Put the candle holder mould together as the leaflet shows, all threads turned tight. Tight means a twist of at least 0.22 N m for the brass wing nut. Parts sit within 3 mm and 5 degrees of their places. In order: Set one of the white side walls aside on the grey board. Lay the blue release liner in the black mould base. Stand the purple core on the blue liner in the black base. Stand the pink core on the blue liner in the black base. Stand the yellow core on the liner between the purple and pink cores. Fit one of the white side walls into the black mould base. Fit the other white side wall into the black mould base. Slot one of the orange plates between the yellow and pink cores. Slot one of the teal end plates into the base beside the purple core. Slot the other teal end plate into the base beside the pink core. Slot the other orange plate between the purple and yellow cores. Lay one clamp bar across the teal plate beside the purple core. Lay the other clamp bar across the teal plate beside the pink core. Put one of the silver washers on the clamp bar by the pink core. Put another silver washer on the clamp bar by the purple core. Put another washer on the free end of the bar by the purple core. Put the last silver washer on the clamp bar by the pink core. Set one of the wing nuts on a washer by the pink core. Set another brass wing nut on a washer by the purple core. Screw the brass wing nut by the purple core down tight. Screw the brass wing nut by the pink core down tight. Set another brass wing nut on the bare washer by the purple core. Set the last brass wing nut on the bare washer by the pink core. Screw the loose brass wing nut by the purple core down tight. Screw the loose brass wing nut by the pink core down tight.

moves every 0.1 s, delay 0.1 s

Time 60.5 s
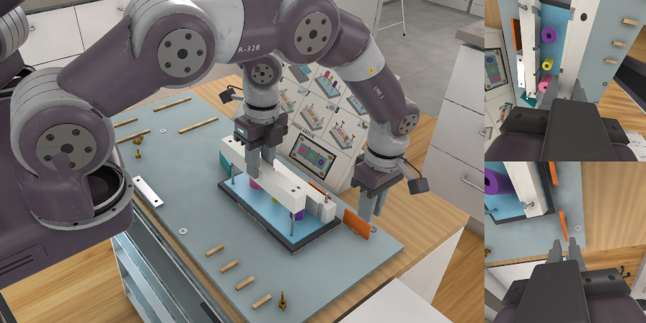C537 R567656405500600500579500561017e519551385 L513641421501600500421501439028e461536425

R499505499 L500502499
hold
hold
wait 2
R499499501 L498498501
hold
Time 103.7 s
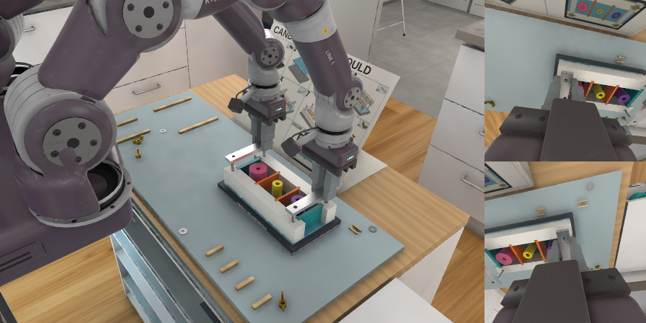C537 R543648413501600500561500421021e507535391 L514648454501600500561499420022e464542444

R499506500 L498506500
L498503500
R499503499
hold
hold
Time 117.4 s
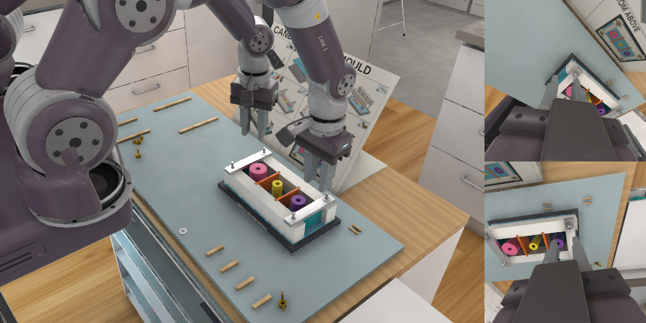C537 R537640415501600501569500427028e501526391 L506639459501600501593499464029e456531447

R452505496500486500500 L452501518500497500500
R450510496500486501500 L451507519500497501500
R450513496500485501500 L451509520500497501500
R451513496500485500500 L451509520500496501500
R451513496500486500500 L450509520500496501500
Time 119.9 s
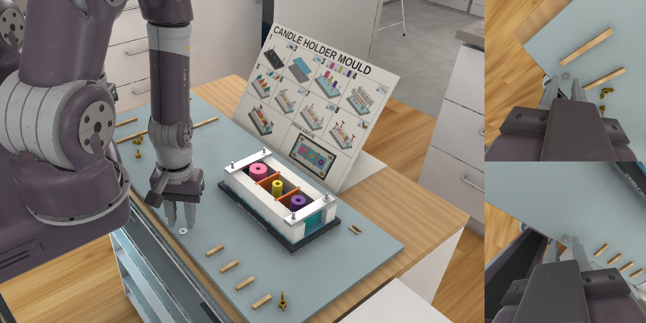C537 R471665410500600501599500487028e472538411 L407664498500600501599500487029e405538488

hold
R500500497 L500498498
R501500497 L501498498
hold
hold
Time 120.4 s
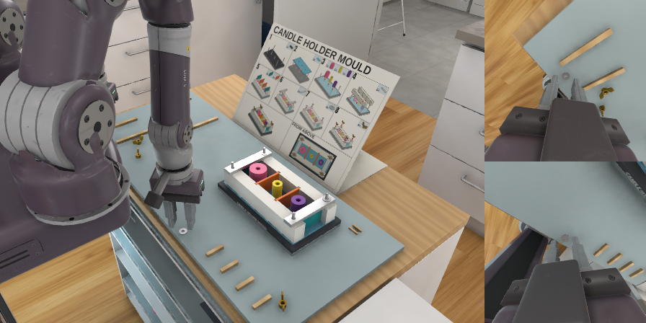C537 R472665409500600501599500487028e473538411 L408664498500600501599500487029e405538487

hold
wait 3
R499507499e501508506 L500507499
R499514499e503515510 L500514499
R500514499 L500513499
R500510499 L500509499
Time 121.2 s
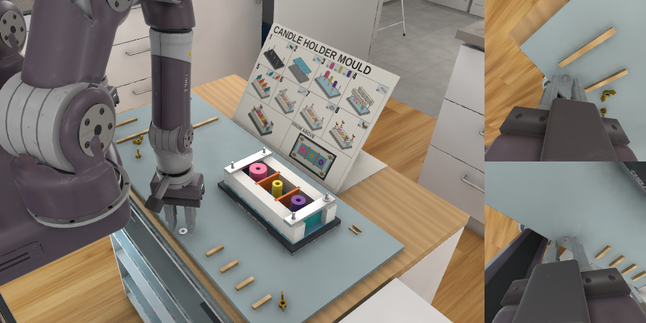C537 R471669409500600501599500487028e474543414 L408668498500600501599500487029e405543488

R499505498 L499505498
L499501498
R500502499
hold
hold
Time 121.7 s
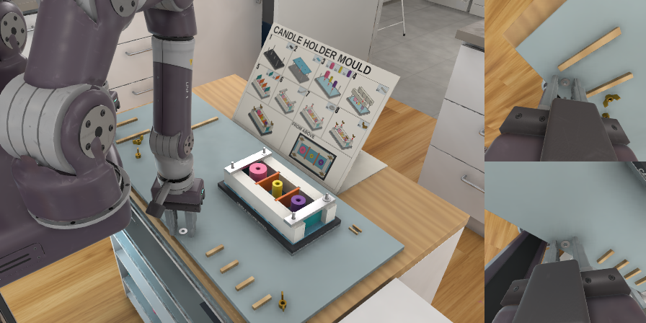C537 R471670409500600501599500487028e474544415 L408670498500600501599500487029e405544488

R500502499500500500481 L500500499500500500481
hold
hold
hold
hold
hold
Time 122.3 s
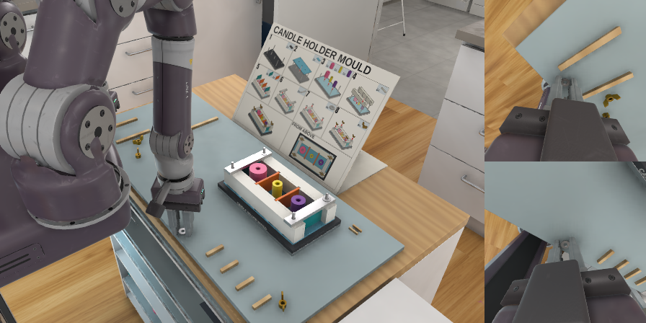C537 R471670409500600501599500487017e474544415 L407670498500600501599500487017e405544488

R501497499 L501495499
R502491498 L502489498
R507482497 L507482495
R512476497 L512476491500501500500
R520472496 L519473486
R528471495 L526474481500501500500
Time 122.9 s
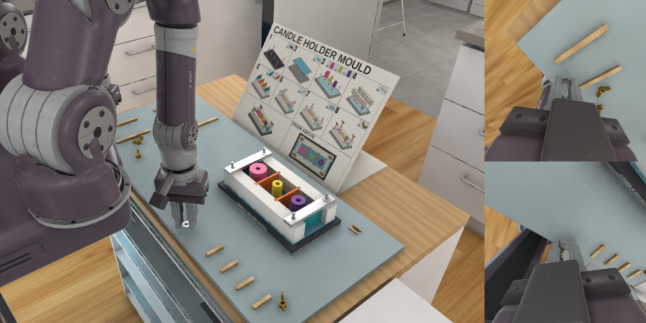C537 R476662409500600501599500487017e477533408 L412662496500600501599500486017e410534483

R536474494 L533479475500502500500
R542478494 L538484472e532484482
R546481493 L541488470499502500500e533489478
R548484493 L543491470e529493472
R549485493e511495485 L543492469500502499500e528495471
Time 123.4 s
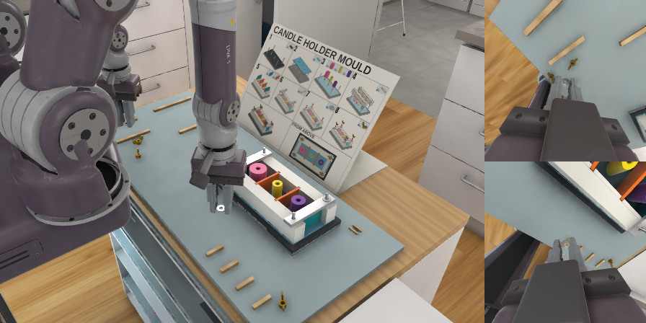C537 R497650405500600500599500487017e491523396 L432652483500600501599501484017e425526469

R549484493e518494477 L544490469500502499500
R546489492e518498482 L543490470499502499500
R542495493e518503487 L543491470499502499500
R533500495e515507492 L543491470
R525504497e513509495 L544491471499502499500
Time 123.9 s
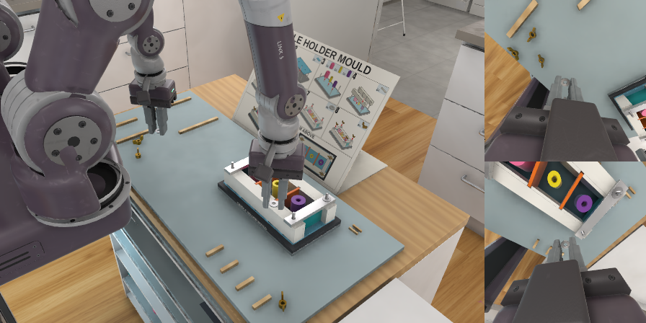C537 R522644402500600501599500487017e500523387 L456647467500600502598500480017e438523454

R515506498e510509498 L543491470
R507506499e506507501 L542491471499502499500
R502503499e503504501 L543491471
Re501501500 L542492471499502500500
R499499500 L540496473
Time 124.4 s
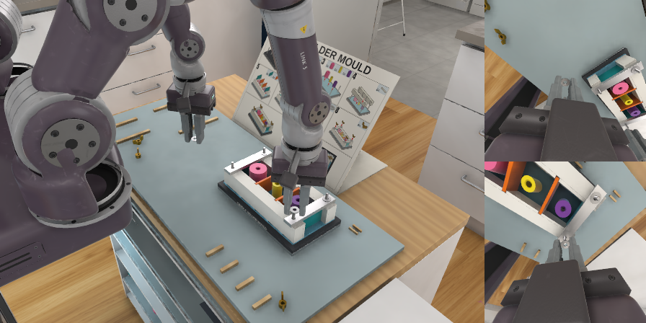C537 R528647401500600500599500487017e503526386 L480642451501600501597500477017e447525441

L535502476500501499500
L528508481500501499500
L520511486499501499500
L512511492
L506509496500501499500
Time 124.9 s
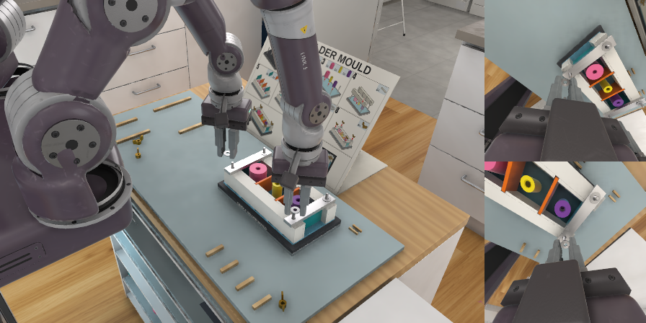C537 R529647401500600500599500487017e503526386 L496645440500600500597500475017e455532436

hold
L499501500
hold
hold
L499499500
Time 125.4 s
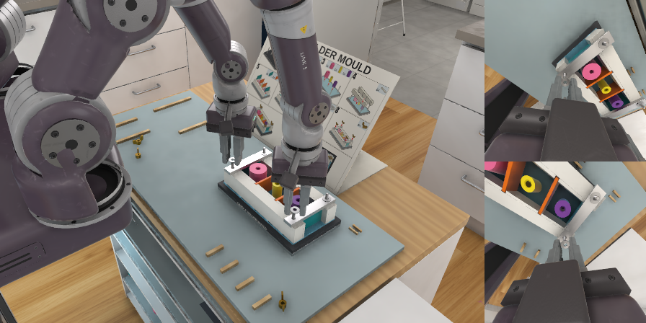C537 R528647401500600500599500487017e503526386 L497647440501600501597499474017e456533436

hold
R498499501 L499499501
R498499502 L498499502
hold
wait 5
R499502500 L499503500
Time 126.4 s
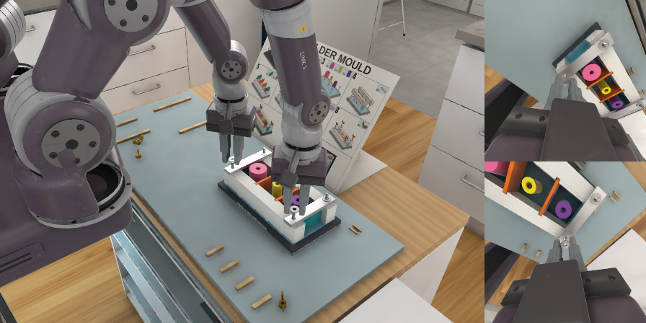C537 R528647402500600500599500487017e503526387 L497647440501600501597499474017e455533436

R499505500 L499506500
R499507500 L499507500
R498507499 L499507500
hold
R499502500
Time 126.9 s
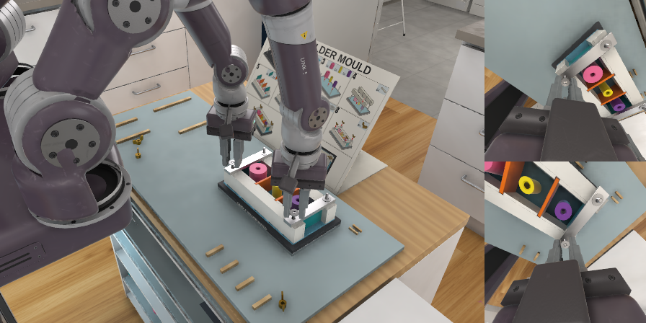C537 R528650402501600501599499487017e504529387 L497649440501600501597499474017e456535436

R499500500500500500500
hold
hold
L499500501
L499497501
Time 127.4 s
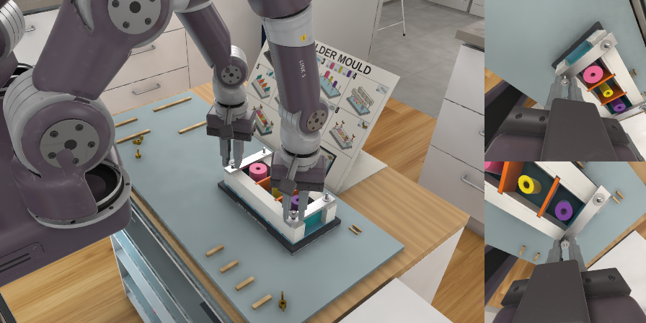C537 R528650402501600501599499487017e504529387 L497649440501600501597499474017e456535436

L499494500
L498493499
L498495500
hold
L499499500
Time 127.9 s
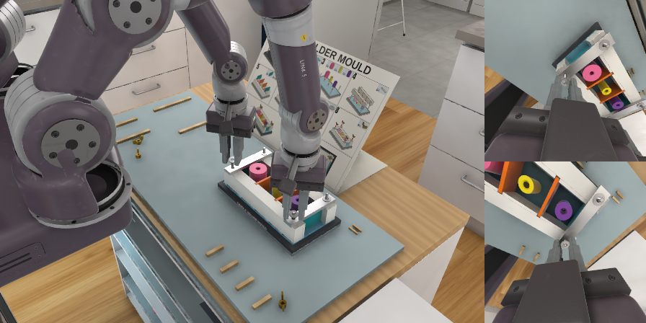C537 R528650402501600501599499487017e504529387 L497647440501600501597499474017e456534436

hold
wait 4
L498502500
L498505500
L499506501
L499505501
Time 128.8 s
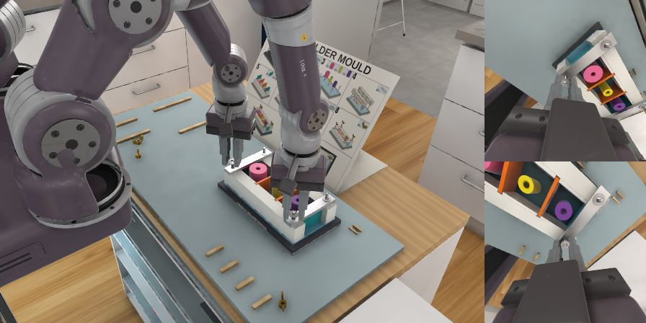C537 R528650402501600501599499487017e504529387 L497649440501600501597499474017e456535436

L499503500
hold
hold
hold
R499502499 L498502499
R499505500 L498504499
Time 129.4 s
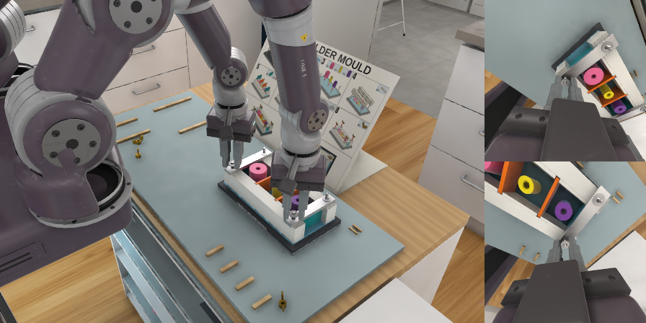C537 R528650402501600501599499487017e505529387 L497650441501600501597499474017e457536436

R499505500 L499505499
R499504500 L499505499
hold
R499500500500500500511 L498500499499500499512
hold
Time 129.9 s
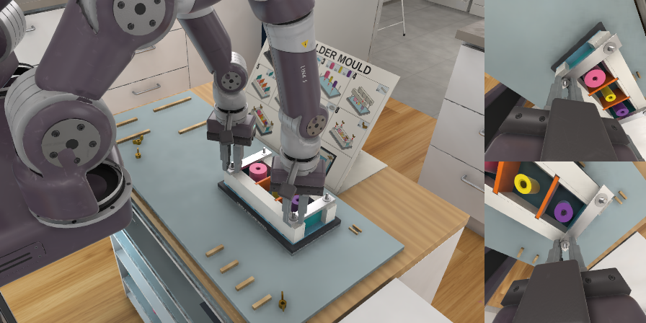C537 R528653402501600501599499487017e505531388 L497653441501600501597499474017e457538436

R499499499
hold
R499499500
hold
hold
R499494500 L499494500
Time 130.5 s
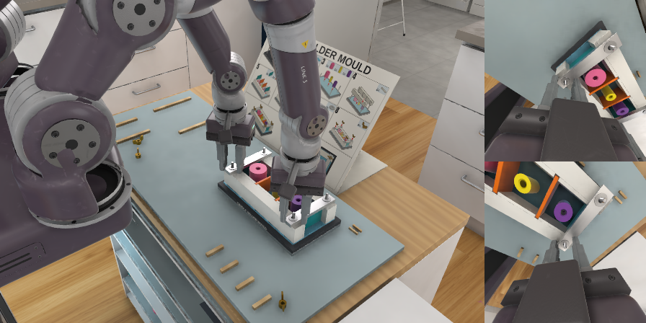C537 R528653402500600501599500487028e505531388 L497653440502600500597498474029e457538436

R499489500 L498488500500499500500
R498483498 L495481502
R497479494500500500487 L490477504500498500500
R496480487500499500500 L482475508500496500500
R495486481500498500500 L474478512500494500497
